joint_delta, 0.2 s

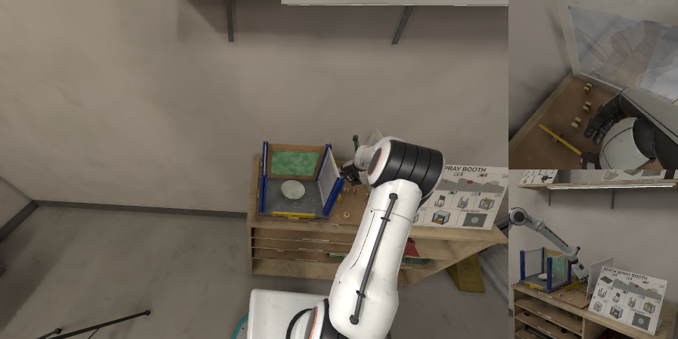R joints 23 44 85 -5 26 61, 783 -244 91, 40 45 -80, 22 -89 -40, 22, tips 22 45 176, 34 88 178, 9 88 178, -14 57 94, -30 56 84. Torso joints 551. Base. Camera 24 162 821, 72 6 -70, 8 -100 0

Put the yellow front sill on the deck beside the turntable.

R497507496497497508499t500500500i500499501m500500500r500500500l500500500
